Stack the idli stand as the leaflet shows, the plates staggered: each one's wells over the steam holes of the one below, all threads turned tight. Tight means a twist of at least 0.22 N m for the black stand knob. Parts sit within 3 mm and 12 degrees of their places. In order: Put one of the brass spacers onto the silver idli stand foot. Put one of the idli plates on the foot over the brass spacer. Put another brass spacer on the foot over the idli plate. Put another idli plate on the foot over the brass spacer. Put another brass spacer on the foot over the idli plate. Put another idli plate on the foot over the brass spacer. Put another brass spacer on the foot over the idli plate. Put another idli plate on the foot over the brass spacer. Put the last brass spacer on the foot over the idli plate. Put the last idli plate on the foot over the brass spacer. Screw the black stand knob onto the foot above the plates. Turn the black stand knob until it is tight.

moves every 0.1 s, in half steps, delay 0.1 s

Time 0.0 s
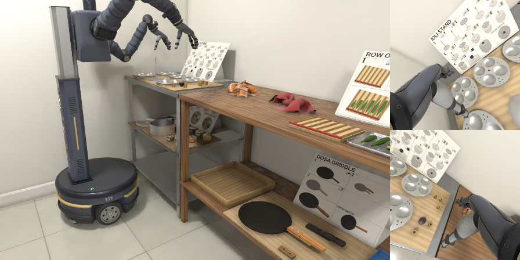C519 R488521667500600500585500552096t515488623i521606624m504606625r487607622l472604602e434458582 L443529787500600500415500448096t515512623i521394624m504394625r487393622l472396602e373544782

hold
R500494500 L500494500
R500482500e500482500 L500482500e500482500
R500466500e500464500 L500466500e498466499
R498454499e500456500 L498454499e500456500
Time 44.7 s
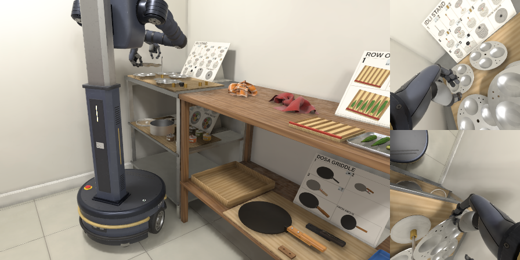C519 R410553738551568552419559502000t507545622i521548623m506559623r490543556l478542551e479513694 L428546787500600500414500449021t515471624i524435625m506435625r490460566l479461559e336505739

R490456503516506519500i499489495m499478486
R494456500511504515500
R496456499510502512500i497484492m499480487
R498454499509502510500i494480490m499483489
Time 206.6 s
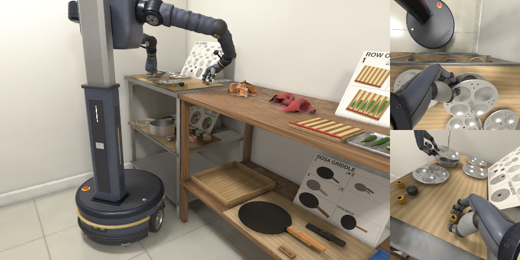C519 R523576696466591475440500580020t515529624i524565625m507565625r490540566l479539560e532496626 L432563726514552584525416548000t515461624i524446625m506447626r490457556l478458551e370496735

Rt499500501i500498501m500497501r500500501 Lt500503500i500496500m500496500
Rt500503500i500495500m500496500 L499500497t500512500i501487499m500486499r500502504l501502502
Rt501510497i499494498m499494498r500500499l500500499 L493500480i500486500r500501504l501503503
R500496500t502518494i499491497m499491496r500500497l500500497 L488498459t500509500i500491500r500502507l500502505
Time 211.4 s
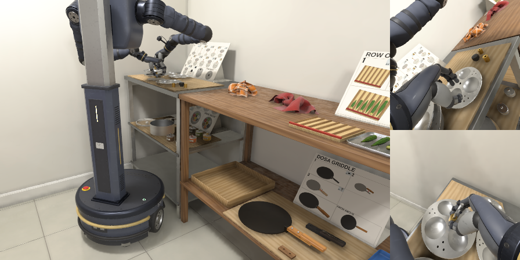C519 R436558743472594482440498580012t515533624i524560625m507561625r489543556l478542551e516503673 L446566704534594500406534499029t515475624i524431625m506431625r490460566l479461559e329543708

hold
hold
Rt500507498i499497499m499496498
R500500500500498500500t500502500i500499500m500498500
Rt500499500i500501500m500501500
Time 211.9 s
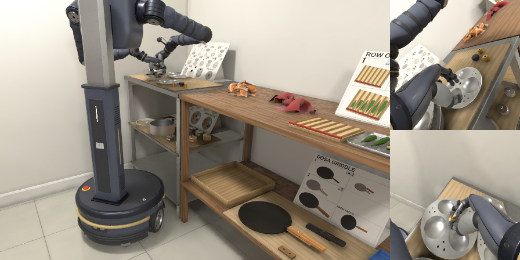C519 R436559743472594482440498580012t515533624i524560625m506561625r489543556l478542551e515504672 L446566704534594500406534499029t515475624i524431625m506431625r490460566l479461559e329543708

R502496501500502500500t500498500i500502500m501502500
R510484508t500497500i500504500m500503500
R523466518t500496500i500504500m500504500
R541438522498504495500t500495500i500506500m500505500r500498504l501498503e512460502
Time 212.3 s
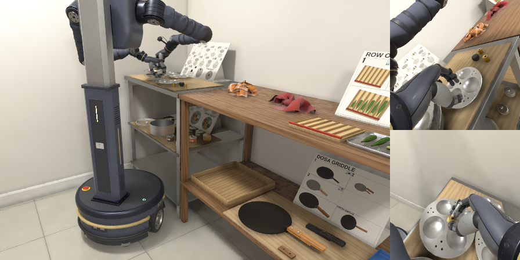C519 R437557744472594482440497580019t515530624i524564625m507564625r489543556l478542551e516503673 L446566704534594500406534499029t515475624i524431625m506431625r490460566l479461559e329543708

R552414522495512490500m500504500r500499504l500499503e519436501
R551402502487526478500t500497500i500503500r500498507l500499504e519420501
R544402481478538468500r500500504l500499502
R542418473473546464500r500500504l501498504
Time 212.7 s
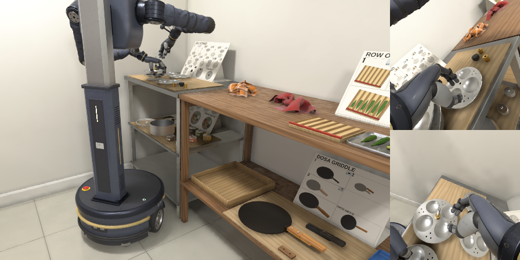C519 R448538746480596479453510588028t515525624i524569625m507568625r490541562l478541555e519491673 L447566704534594500406534499029t515475624i524431625m506431625r490460566l479461559e329544708

R544442474469548464500r500500502
R545470477463550469500r500500502l501499503
R547498477459552473500r500500502
R548530476457552479500
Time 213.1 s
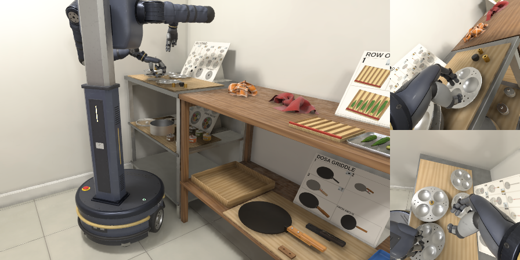C519 R459527740492591460493540592028t515525624i524569625m507568625r490541565l479539559e518477675 L446566704534594500406534499029t515475624i524431625m506431625r490460566l479461559e329544708

R549560474455554483500r500499501l500500501
R551592474454554486500e486526518
R547614477456552492500e485542518
R542622480461548496500e488554510
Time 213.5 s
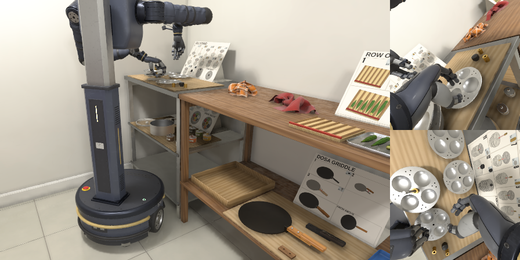C519 R469542733479575437533566567028t515525624i524569625m507568625r490540566l478539560e515478679 L446566704534594500406534499029t515475624i524431625m506431625r490460566l479461559e329544708

R538618480468542499500
R530590484478532500500
R517556489487520501500
R508528495494510500500
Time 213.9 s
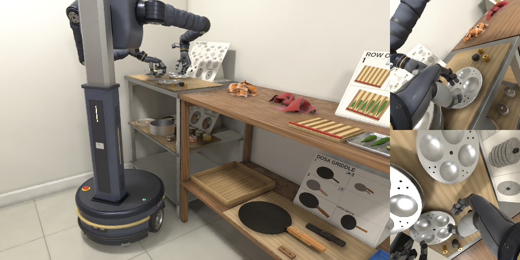C519 R476564729460560431548578539028t515525624i524569625m507568625r490540566l478539560e513490681 L447566704534594500406534499029t515475624i524431625m506431625r490460566l479461559e329544708

R503510499
R500502500500500500500
hold
hold
Rt500502500m500498500 L501512498
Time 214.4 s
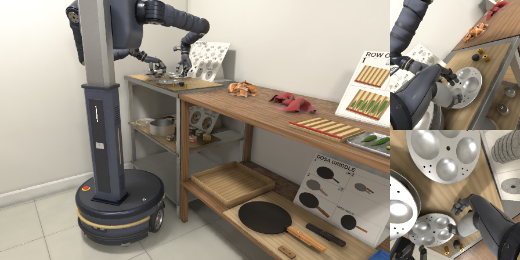C519 R477566729458558430549579536028t515525624i524569625m507568625r490540566l478539560e512493681 L446566704534594500406534499029t515475624i524431625m506431625r490460566l479461559e329544708

R500500500500498500500t501513497i499494499m499493498r500500498l501501498 L500526500
Rt500503500i500499500m500498500r501500500l501500500 L500530500
R499500497500502500500t501513497i499493499m499494498r500500498l500500499 L498528499
R492506488t499495502i500500501m500502501r500500501l500500501 L499524497
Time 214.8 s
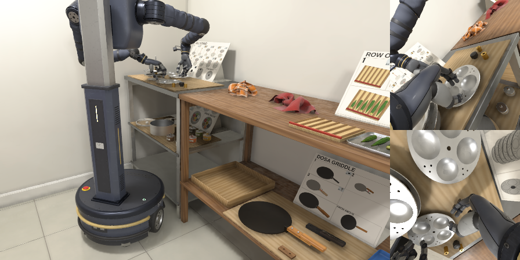C519 R477566729459558430549579537017t516532623i523565625m506564624r490540565l479539559e512493682 L447571704534594500406534499029t515475624i524431625m506431625r490460566l479461559e328545707

R485512477 L500522500
R481516471 L500516500
R481518471t500497500 Lt500502501m501500501
R483518472
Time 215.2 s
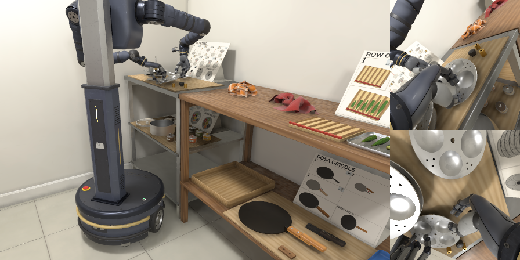C519 R474569725458558431549579536021t515529625i523565626m506565625r490540566l479539559e513494679 L446574704535594500406535499027t515473624i524431625m506431625r490460566l479461559e328545706

R486514475 Lt500504501
R491508486
Lt500505501
hold
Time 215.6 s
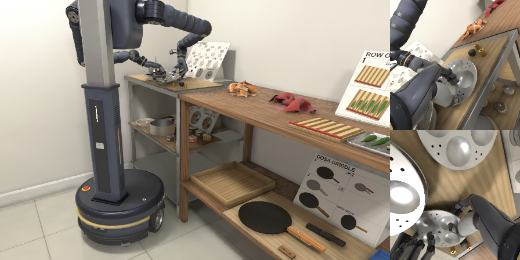C519 R470572720458558431549579536022t515528624i523565626m506566625r490540566l479539560e515495677 L446574704534594500406534499027t515473624i524431625m507431626r490460566l479461559e328545706

Lt500506501
hold
Lt500506502
R501502503499500497500t500505500i500494500m500495500 Lt500499501i500504500m500504500
R501502503499498497500e495492509 L500510500500498500500t500498500
R499502502i500494500m500495500 Lt501500500i500499500m500501499
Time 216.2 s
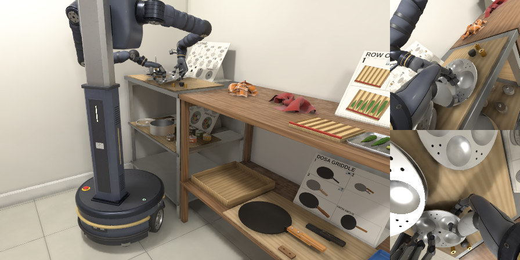C519 R470572720458558430550579536021t515529624i523564626m506565625r490540566l479539560e515496677 L446574704534594500406534499026t515473624i524432625m507432626r490460566l479461559e328545706

Rt500504500i500494500m500495500 L502508501500500500500t501494499i500502500m500504499r500500499
Rt500504500i500494500m500495500 Lt501488497i499505499m499506498r500500497l501499498
Ri500494500m500495500 Lt502482495i499510498m499509497
Rt500504500i500499499m500499500 L502504501t499505502i500500501m500498501r500500501l500500501
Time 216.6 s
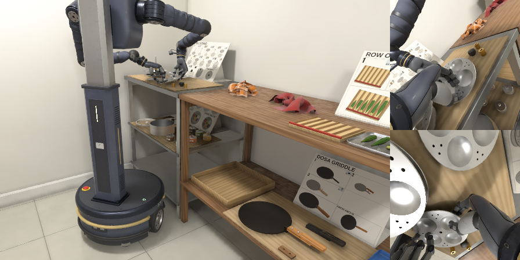C519 R470572720459558430550579536008t515534624i524557626m506558626r490540566l479539560e514495678 L446575704534594500406534499015t516466623i523435625m506437625r490460565l479461559e328545705

Rt500504500i500500499m500501500 Lt499513503i501497501
Rt500504500 Lt498514503i501494501
Rt500504500 Lt499512502i501498500
Rt500504500 Lt499510502
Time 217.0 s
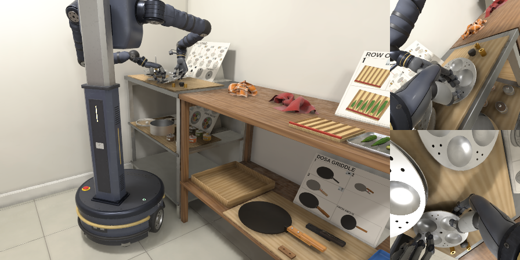C519 R470572720459558430550579536003t515539624i524556626m506558626r490540566l479539560e514495678 L447574704535594500406535499015t516466623i524436625m506436625r490460566l478461560e328545705

Rt501512495i498493497m500492496r500500499l500500499
Rt503526487i497485494m499486493r500500497l500500497 Lt499509502
Rt506536478i496480490m499481489l501500497 Lt499509502
Rt506534479i496481491r500500497 L494496500
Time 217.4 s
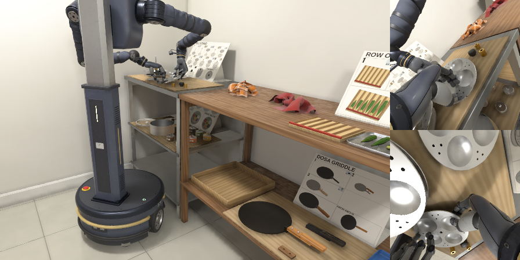C519 R470572720459558430550579536000t515543623i524555625m506556625r490540564l478539558e514495678 L447574704535594500406535499019t516469624i524435625m506436625r490460566l478461560e328545705

Rt506534480i496481491r500500497l501501498 L484480498t498509502
Rm501483491l501501498 L463458496t499505501
Rr500500497l500500498 L435440492t500497500
R498488499r500500497l500500498 L410436493t501494499
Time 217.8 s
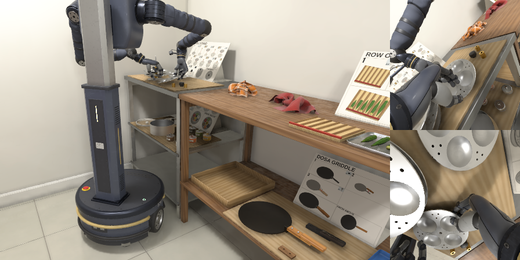C519 R471572720459558430550579536000t515543623i525554625m505555624r490540561l479540555e514495678 L441568703534594501406534499028t514478626i524435625m506436625r490460566l478461560e324544706

R498470499 L399440502500502500500t501494499
R500456500m498484491r500501497l500501498 L394462508
R500448500499502502500 L391492511
R499436502499506504500 L403508512
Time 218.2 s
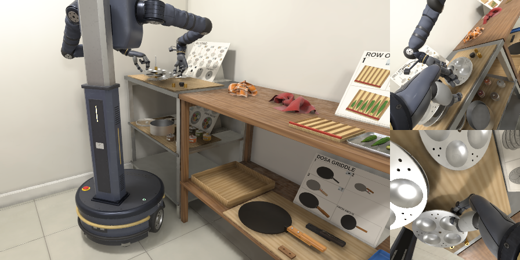C519 R470565720459559430550578536000t516543623i525554625m507555624r490540558l479540552e515492677 L418558704535594501406535499022t515472625i524435625m506436625r490460566l478461560e303533706

R499422502500508506500r500501499l500501499 L431510508
R500414504500512511500 L460508504
R501412509499514513500e515466484 L484504502
R495414518500518517500i494481491r499502499e511466487
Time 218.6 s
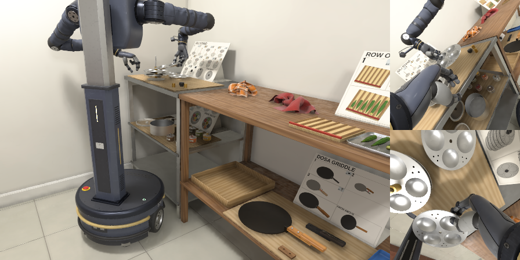C519 R470548721450557434548581533000t516543623i525554625m506555624r490541557l478541551e519486674 L405559706535594500406535499022t515472625i524435625m506436625r490460566l478461560e286520702

R489418528500526522500
R486440535502528522500
R484476535503524520500
R487500527502516516500i497479490m499485492
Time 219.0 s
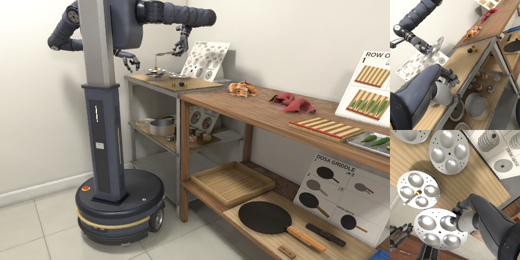C519 R467533728432549446541587527000t515543623i522555625m506554624r490543556l478542551e520481672 L405560706534594500406534499022t515472625i524435625m506436625r490460566l478461560e286520702

R494504515501508509500
hold
R498500499
hold
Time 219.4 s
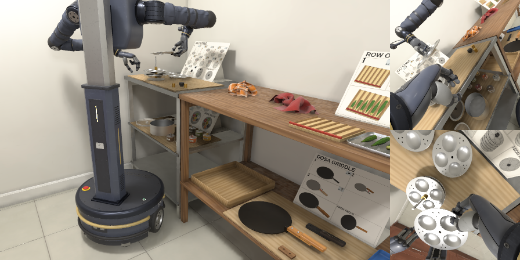C519 R465533731426545450538589525000t515543623i523555625m505554624r490543556l478542551e520483672 L405560706534594500406534499022t515472625i524435625m506436625r490460566l478461560e286520702

hold
hold
Le502510490
Le504528474
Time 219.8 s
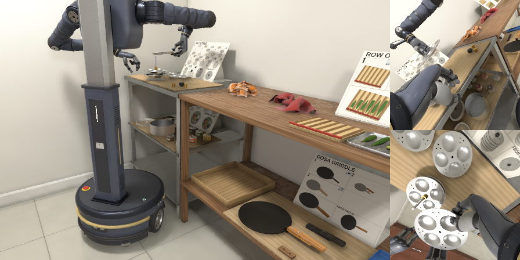C519 R465533731426545450538589525000t515543623i523555625m505554624r490543556l478542551e520483673 L405560706534594500406534499022t515472625i524435625m506436625r490460566l478461560e286520702

Le507542460
L501500498e511548455
Rt504534480m500486492 Le514548452
Le519550450
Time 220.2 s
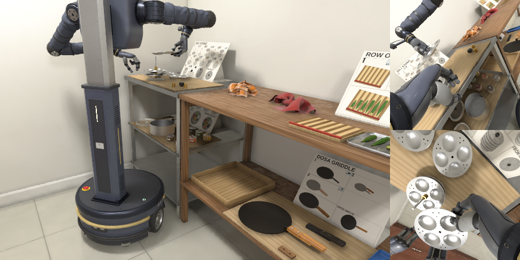C519 R465533731426546450538589525000t515543623i523555625m505554624r490543556l478542551e520483673 L405560706534594500406534499022t515472625i524435625m506436625r490460566l478461560e287528695

Le523552445
Le531554441
R500498500 Le539552438
Le546552436
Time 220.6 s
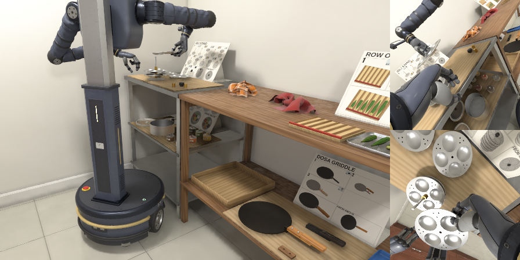C519 R465533731426546450538589525000t514543623i522555625m503554624r490543556l478542551e520483673 L405560706534594500406534499022t515472625i524435625m506436625r490460566l478461560e292540683

Le553550435
Le560548433
L500500500e552534447
Rt504534480i496478489 Le526516476
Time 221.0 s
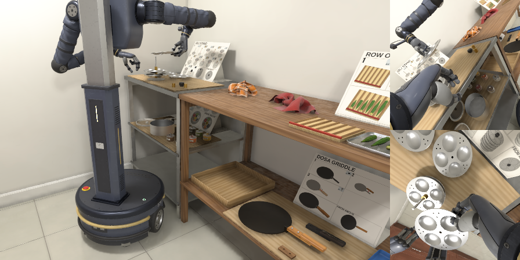C519 R465533731426546450538589525000t514543623i522555625m503554624r490543556l478542551e520483673 L405560706535594500406535499022t515472625i524435625m506436625r490460566l478461560e304551668

hold
hold
hold
R492500510502500501500i495480490
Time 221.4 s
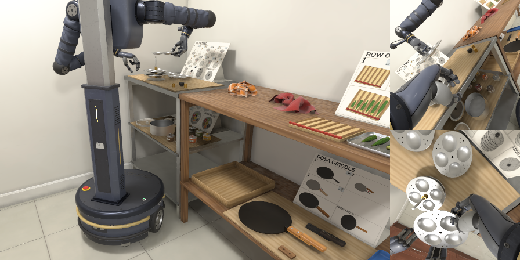C519 R465533731426546450538589525000t514542623i524554625m503554624r490543556l478542551e520483673 L405560706534594500406534499022t515472625i524435625m506436625r490460566l478461560e307553665

R483500521503500503500
R474500535503500503500
R466500545506500502500
R462502550506500502500
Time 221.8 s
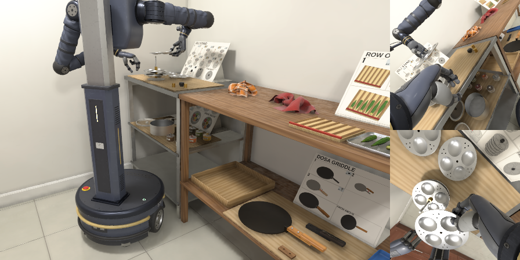C519 R461533737426546451537589527000t513543623i521555625m503554624r490543556l478542551e517484676 L405560706534594500406534499022t515472625i524435625m506436625r490460566l478461560e307553665

R462502548505502504500
R463500546507502505500t504534480i498478489
R466500545
R471502536506500502500
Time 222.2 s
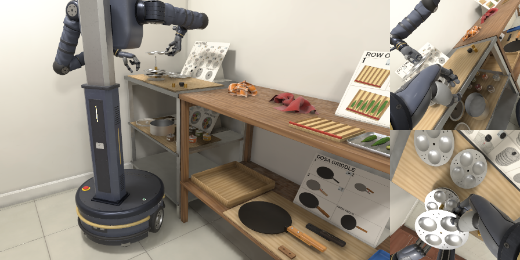C519 R453534748424546454535588531000t513543623i522554625m503554624r490543556l478542551e510485685 L405560706534594500406534499022t515472625i524435625m506436625r490460566l478461560e307553665

R479500526
R491500513
R496498505
hold
